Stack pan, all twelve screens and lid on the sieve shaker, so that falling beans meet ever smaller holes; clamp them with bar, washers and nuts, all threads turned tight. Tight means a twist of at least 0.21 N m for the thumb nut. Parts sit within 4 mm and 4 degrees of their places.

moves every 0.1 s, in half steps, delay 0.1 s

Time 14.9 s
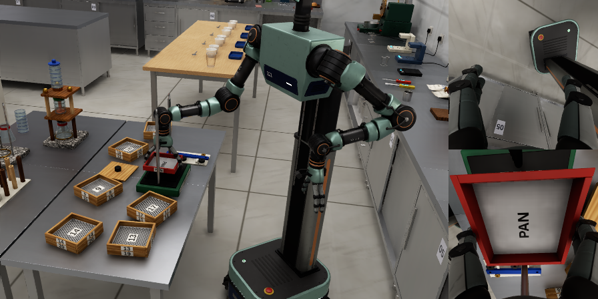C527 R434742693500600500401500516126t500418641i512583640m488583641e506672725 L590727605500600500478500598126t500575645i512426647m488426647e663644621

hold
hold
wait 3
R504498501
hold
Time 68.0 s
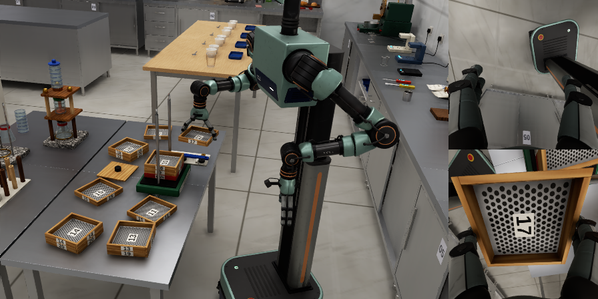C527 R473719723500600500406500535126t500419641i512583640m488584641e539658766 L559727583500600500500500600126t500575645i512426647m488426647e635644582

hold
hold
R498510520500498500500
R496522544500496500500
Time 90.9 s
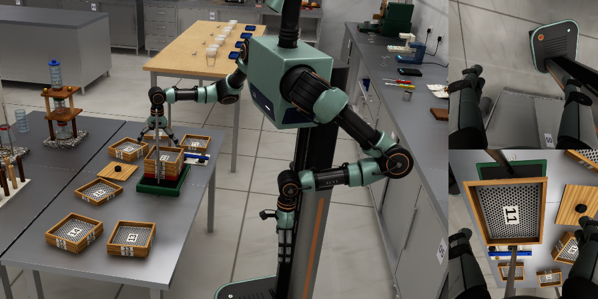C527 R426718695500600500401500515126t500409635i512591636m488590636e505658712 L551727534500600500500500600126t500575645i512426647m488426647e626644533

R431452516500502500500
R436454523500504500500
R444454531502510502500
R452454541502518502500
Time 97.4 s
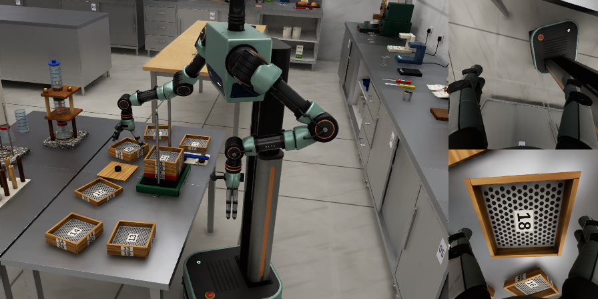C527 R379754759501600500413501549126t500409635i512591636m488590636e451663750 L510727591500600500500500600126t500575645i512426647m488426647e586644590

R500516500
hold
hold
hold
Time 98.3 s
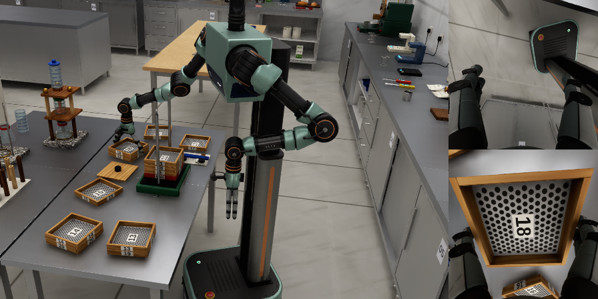C527 R379758759500600500413500549126t500414639i512585640m488585640e449663748 L510727591500600500500500600126t500575645i512426647m488426647e586644590

Rt500504502i500498501m500496502
Rt500516507i500488505m500487505
Rt500527509i500479508m500478508
R502488500t500530509i500477508m500475508
R502470500t500530509i500478508m500475508
R507448508502502502500i500478508
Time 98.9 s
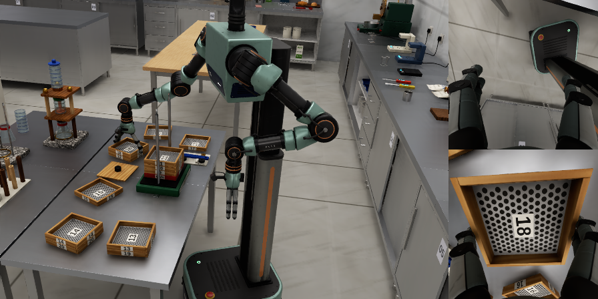C527 R379757759500600500413501549126t500418641i512583641m488583641e449663748 L510727591500600500500500600126t500575645i512426647m488426647e586644590

R519426514502504502500
R534420524500506500500
R542418532498508500500
R547424537498510500500
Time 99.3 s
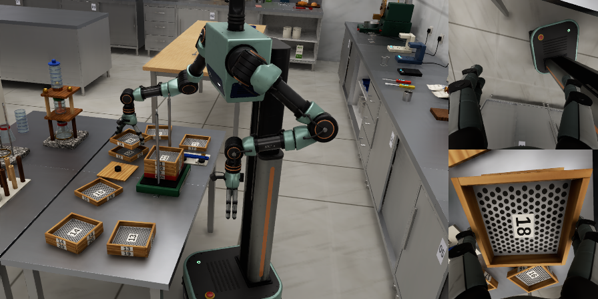C527 R382744762499600501414499551126t500418641i512582641m488582641e459663759 L510727591500600500500500600126t500575645i512426647m488426647e586644590

R551424540500512500500
R549426539500510500500
R545430537498510500500
R539440529498508500500
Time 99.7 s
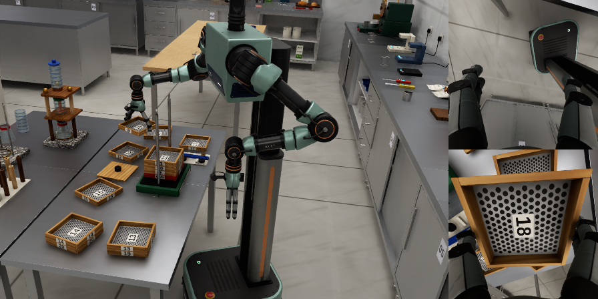C527 R393728770499600501418499557126t500418641i512582641m488582641e470650779 L510727591500600500500500600126t500575645i512426647m488426647e586644590

R530454521500506500500
R518472510
R507486504
hold
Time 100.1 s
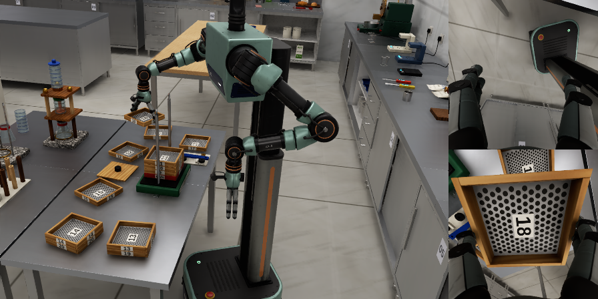C527 R399719775499600500421499561126t500418641i512582641m488582641e471631791 L510727591500600500500500600126t500575645i512426647m488426647e586644590

hold
hold
hold
B500502503
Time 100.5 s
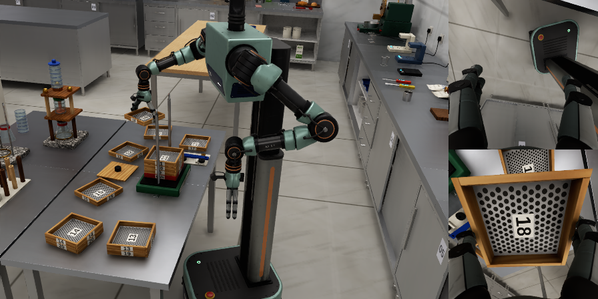C527 R399718775499600500421499561126t500418641i512582641m488582641e471630791 L510727591500600500500500600126t500575645i512426647m488426647e586644590

B500510510
B500521522
Rt500528509i500477508m500475509 B499533534
R503490488 B498542544
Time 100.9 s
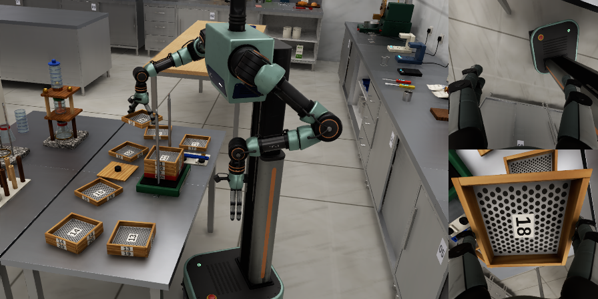C527 R396719766499600499418500558126t500418641i512582641m488582641e468630786 L515727586500600499495501600126t500575645i512426647m488426647e589644588

B498551554
B497558562
R504496499500502500500 B496563566
B496567571
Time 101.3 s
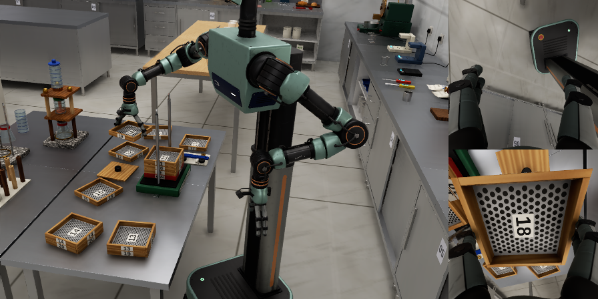C527 R389719722499600500410499544126t500418641i512582641m488582641e458630758 L536727564500600500479500598126t500575645i512426647m488426647e607643579

R504496501500500500500 B496569574
B495568573
B495566570
B496561565
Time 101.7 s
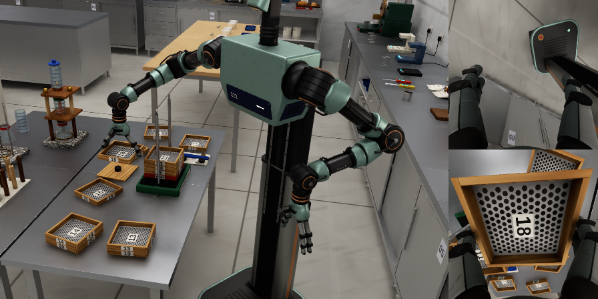C527 R392719665500600500403500524126t500418641i512582641m488582641e451630715 L568727543500600500459500591126t500575645i512426647m488426647e634643573

B497557561
B498548552
B498540544
B499531533
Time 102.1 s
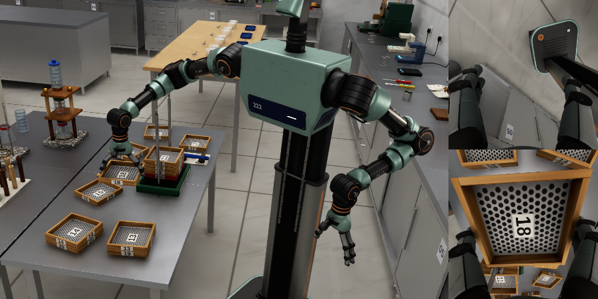C527 R402718622500600500400500507126t500418641i512582641m488582641e452631679 L597727531500600500444500583126t500575645i512426647m488426647e658643573

B500520521
B500508509
hold
hold
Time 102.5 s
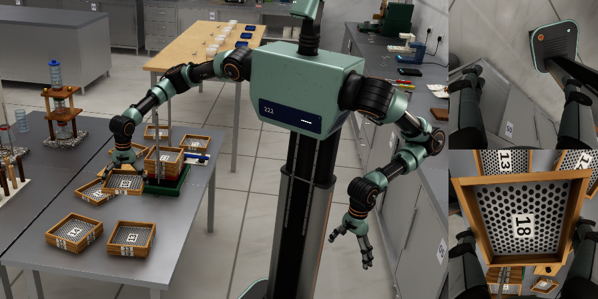C527 R407718609499600500400499502126t500418641i512582641m488582641e454631666 L607727528500600500440500580126t500575645i512426647m488426647e667643574

hold
hold
hold
R512514509502502500500
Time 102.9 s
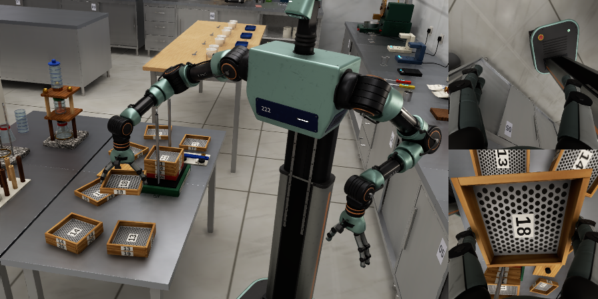C527 R406719610500600500400500502126t500418641i512582641m488582641e454630666 L605727530500600500440500580126t500575645i512426647m488426647e666644574

R515540524502504500500
R520566539500508500500
R524582550500510500500
R529592555500510500500
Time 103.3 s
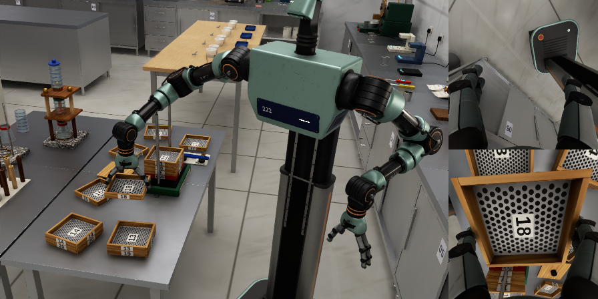C527 R409729616500600500400500506126t500418641i512582641m488582641e458634667 L606727529500600500440500580126t500575645i512426647m488426647e666644574

R530590552500510500500t500527509i500476509
R532590550500510500500
R529582547500508502500
R522566540500506502500
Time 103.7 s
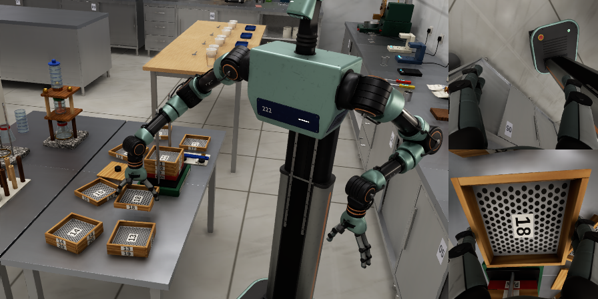C527 R415749627500600500401500513126t500417640i512582641m488582641e467645667 L606727529500600500440500580126t500575645i512426647m488426647e666644574

R516546528502506500500
R508522512
hold
hold
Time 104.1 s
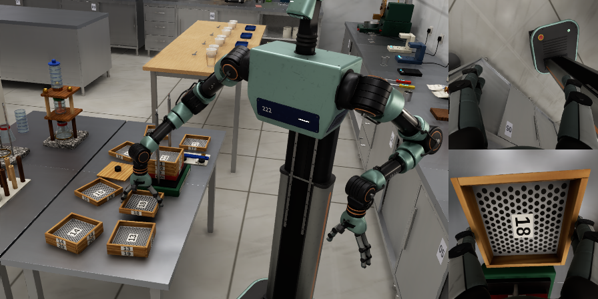C527 R418758632500600501401500516126t500417640i512581641m488582641e472652665 L606727529500600500440500580126t500575645i512426647m488426647e666644574

hold
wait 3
R500496500
R498496500
hold
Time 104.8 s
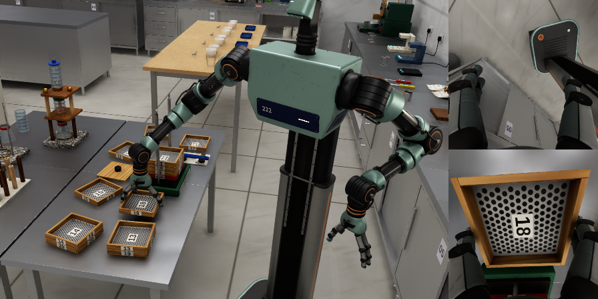C527 R418757632500600501401500516126t500417640i512581641m488582641e472652665 L606727529500600500440500580126t500575645i512426647m488426647e666644574

hold
hold
R500506500498500502500
R498514500
R498516500i500478507m500477508
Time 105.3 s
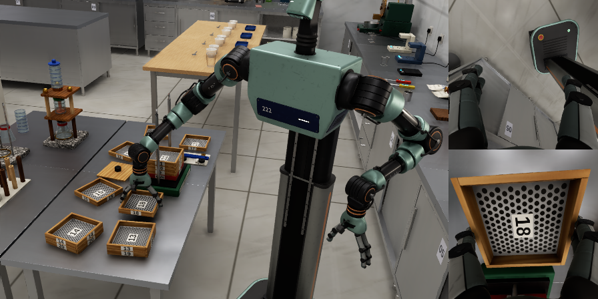C527 R417758632500600500401500516126t500417640i512581641m488582641e472652665 L606727529500600500440500580126t500575645i512426647m488426647e666644574

R500514500
R502512500
R500510498
R502510500
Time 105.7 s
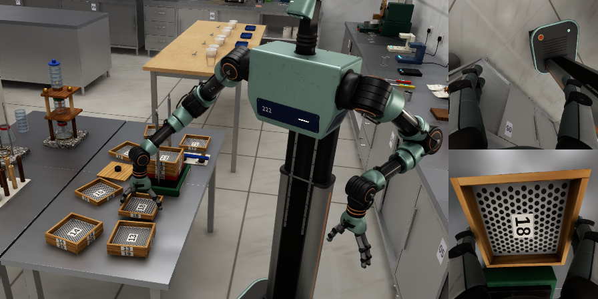C527 R417762632499600500401500516126t500417640i512581641m488582641e473655662 L606727529500600500440500580126t500575645i512426647m488426647e666644574

R502510500
hold
hold
hold
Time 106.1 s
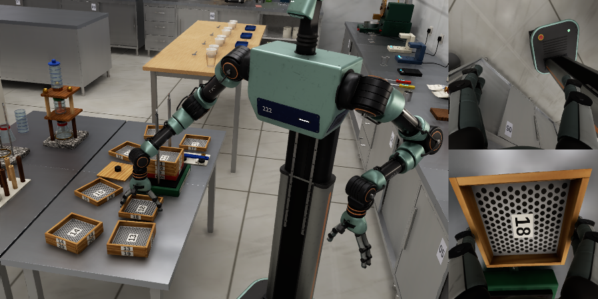C527 R417763632500600499401500516126t500417640i512581641m488582641e473656660 L606727529500600500440500580126t500575645i512426647m488426647e666644574

hold
hold
R500498500500500500500
hold
hold
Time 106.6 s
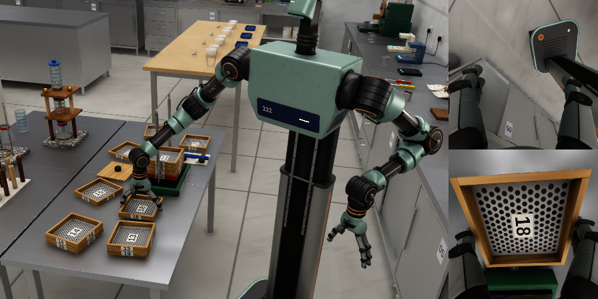C527 R417763632500600499401500516126t500417640i512581641m488582641e473656660 L606727529500600500440500580126t500575645i512426647m488426647e666644574

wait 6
Rt500523508i500483507m500482507
R500500500t500508504i500494503m500493503
R500504500t500499500i500501500m500501500
Rt500498499i500502499m500502499
R502502500t500498498i500503498m500503498
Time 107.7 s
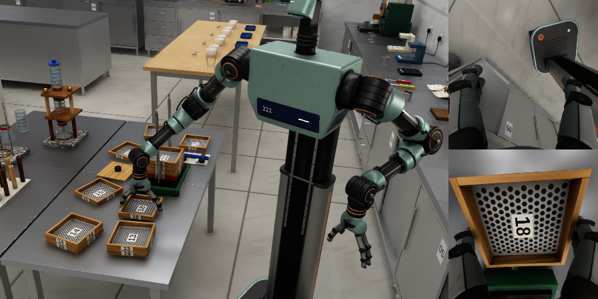C527 R417763632500600499401500516126t500415639i512583641m488583641e473656660 L606727529500600500440500580126t500575645i512426647m488426647e666644574

Rt500498498i500503497m500503497
Rt500494495i500507495m500506495
Rt500495496m500505496
Rt500497498i500503498m500503498
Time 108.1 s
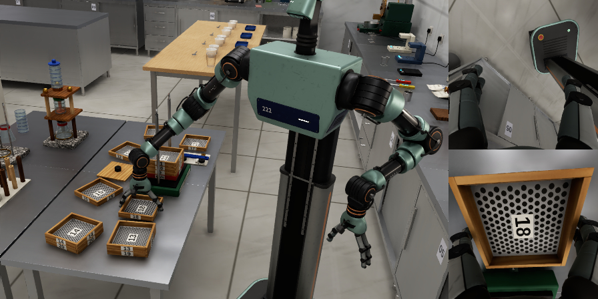C527 R417764632500600499401500516126t500412637i512587638m488587638e473656660 L606727529500600500440500580126t500575645i512426647m488426647e666644574

Rt500499500m500501500
hold
hold
R500496500i500501500
R500478500
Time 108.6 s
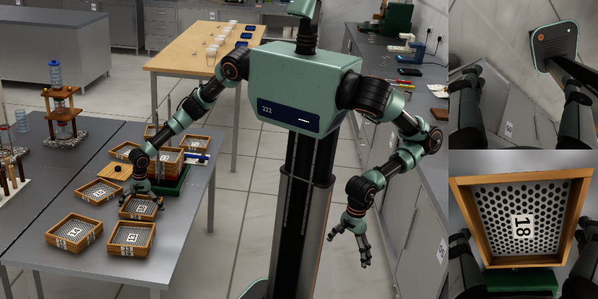C527 R417764632500600499401500516126t500408635i512590636m488590636e473656660 L606727529500600500440500580126t500575645i512426647m488426647e666644574

R500456500
R498430491500498500500
R492414482500496500500
R485406464500492500500
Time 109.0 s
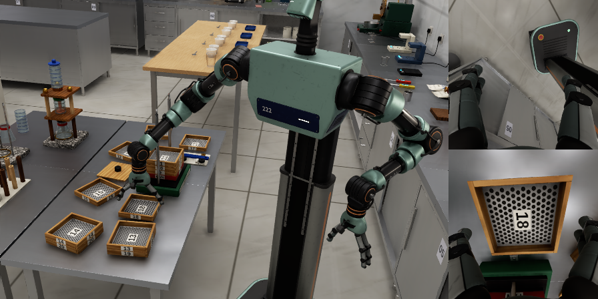C527 R416753631500600499401500515126t500408635i512591636m488590636e471650666 L606727529500600500440500580126t500575645i512426647m488426647e666644574

R480412451500490500500
R476414443500488500500
R474414441500486498500
R475418445500486498500
